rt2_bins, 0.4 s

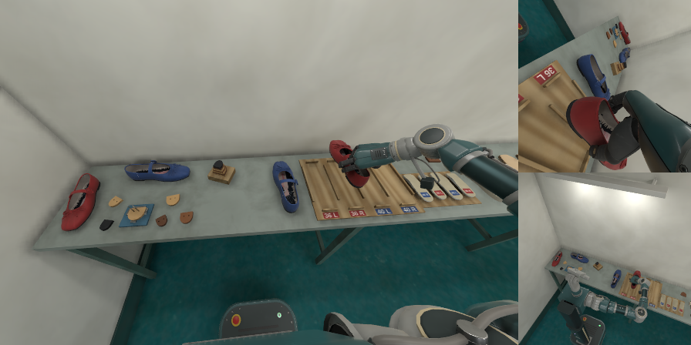R 509 -381 151, 48 -2 -88, 2 100 -1, 54, tips 15 8 125, 24 77 126, 6 79 126, -10 42 56, -22 42 51. Base. Head -5 50. Camera 129 -13 617, 64 -5 -77, -9 -100 0

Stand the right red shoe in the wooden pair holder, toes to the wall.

0 126 109 79 128 128 129 150 128 128 128 128 128 128 128 128 128 128 128 128 128 128 128 128 128 128 128 128
